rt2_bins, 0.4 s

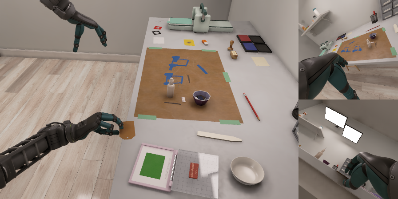R 432 -284 755, 81 -38 -44, 40 -18 90, 20, tips 15 29 125, 24 64 125, 6 65 125, -10 40 66. L 460 -4 947, 0 0 -100, -100 0 0, 96, tips 15 12 123, 21 -106 124, 4 -106 125, -13 -107 122. Base. Camera 211 -848 1336, 42 68 -60, 86 -51 2

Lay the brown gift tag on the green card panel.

0 132 126 127 126 125 128 201 128 128 128 128 128 128 128 128 128 128 128 128 128 128 128 128 128 128 0 128 128 128 128 128 128 128 128 128 128 128 128 128 128 128
